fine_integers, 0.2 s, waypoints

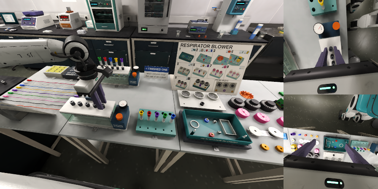R 320 -380 367, 0 0 -100, 0 100 0, 128. L 419 250 139, 0 0 -100, -100 -2 0, 28. Base. Head 9 46. Camera 150 13 515, 69 11 -71, 16 -99 0
32013,-37998,36696,3,31411,12,12800,41887,24954,13918,-22443,21940,26,2774,0,0,0,1580,7965

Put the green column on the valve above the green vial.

31982,-38019,36664,2,31413,15,12800,42040,22345,15990,-22442,21942,31,3474,-5,5,3,1591,7963
